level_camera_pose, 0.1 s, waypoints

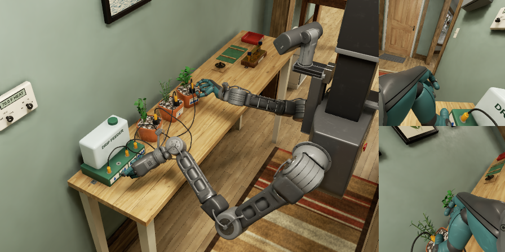R 10 1053 1585, -96 27 4, 2 -6 100, 29, tips 16 17 107, 16 78 108, 6 43 74, -10 40 66. L -267 1110 1122, -74 57 35, 46 6 88, 30, tips 16 -16 107, 16 -78 108, 6 -44 74, -10 -41 65. Base. Camera 1239, -1 63 78, 100 2 0
R502763646404527504502494600029t500500500i500500500m500500500r500500500 L433777530426557535546506588030t500500500i500500500m500500500r500500500 B500500500

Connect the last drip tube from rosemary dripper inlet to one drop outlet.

R506760645404527504502494600029i499501500 L437774528425557535547507588031t501501499i501500499m499500500 B500501500
